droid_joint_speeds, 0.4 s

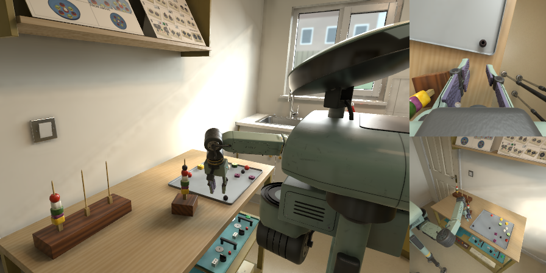R joints 97 106 -75 125 -87 99 -73, 559 -274 95, 7 -33 -94, -98 -19 0, 35. Torso joints 617. Base. Camera 128 550 574, 50 -82 -27, -85 -52 1

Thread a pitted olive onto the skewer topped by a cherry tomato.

[0.06, -0.04, -0.20, -0.33, -0.17, -0.03, -0.02, 0.71, 0.000, 0.000, 0.000, 0.000]
